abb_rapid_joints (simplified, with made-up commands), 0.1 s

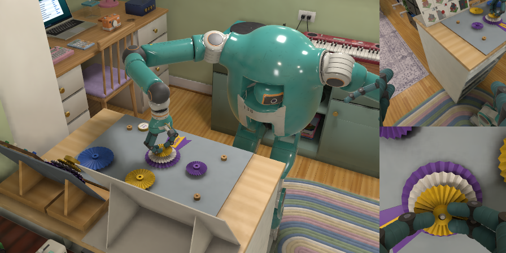R joints 87 73 -59 108 89 -91 83, 488 -249 878, 1 0 -100, 89 -46 0, 14, tips 0 -18 129, 12 13 131, -12 13 131. L joints -14 53 96 141 -54 93 -101, 233 365 1083, 64 -45 -63, -63 -78 -8, 126, tips 0 75 145, 12 -74 147, -12 -74 147. Torso joints 415. Base. Camera 1408 337 1747, -73 -37 -58, -46 89 0
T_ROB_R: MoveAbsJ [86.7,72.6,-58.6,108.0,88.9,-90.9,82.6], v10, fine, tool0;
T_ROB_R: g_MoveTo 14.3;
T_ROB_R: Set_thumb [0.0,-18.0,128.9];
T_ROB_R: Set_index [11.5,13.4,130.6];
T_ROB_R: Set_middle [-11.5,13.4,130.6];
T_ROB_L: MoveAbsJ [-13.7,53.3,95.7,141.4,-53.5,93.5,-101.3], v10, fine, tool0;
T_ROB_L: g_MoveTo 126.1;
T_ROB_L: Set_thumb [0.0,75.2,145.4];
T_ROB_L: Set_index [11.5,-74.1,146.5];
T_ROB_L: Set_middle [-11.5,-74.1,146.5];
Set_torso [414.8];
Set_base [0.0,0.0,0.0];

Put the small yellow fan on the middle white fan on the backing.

T_ROB_R: MoveAbsJ [86.3,72.5,-58.7,108.0,88.4,-90.5,82.6], v40, fine, tool0;
T_ROB_R: g_MoveTo 0.0;
T_ROB_R: Set_thumb [0.0,-15.0,127.8];
T_ROB_R: Set_index [11.5,10.4,129.6];
T_ROB_R: Set_middle [-11.5,9.4,128.6];
Set_base [0.0,-0.1,0.0];
